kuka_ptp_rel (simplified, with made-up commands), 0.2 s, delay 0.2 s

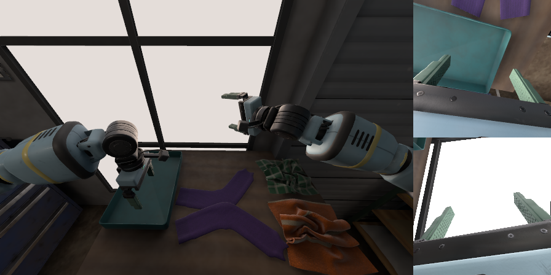R joints 100 44 -74 110 39 -36 -52, 622 -81 348, 76 59 -26, 9 29 95, 110. L joints 101 48 -82 117 85 -94 -22, 430 206 168, -1 0 -100, -100 0 1, 110. Torso joints 454. Base. Head 0 38. Camera 171 0 582, 79 0 -61, 0 -100 0

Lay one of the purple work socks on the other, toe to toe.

R: PTP_REL {A1 -0.96, A2 2.74, A3 0.53, A4 1.09, A5 7.44, A6 -10.04, A7 2.49}
L: PTP_REL {A1 0.08, A2 0.01, A3 0.05, A4 0.03, A5 0.04, A6 -0.05, A7 0.02}
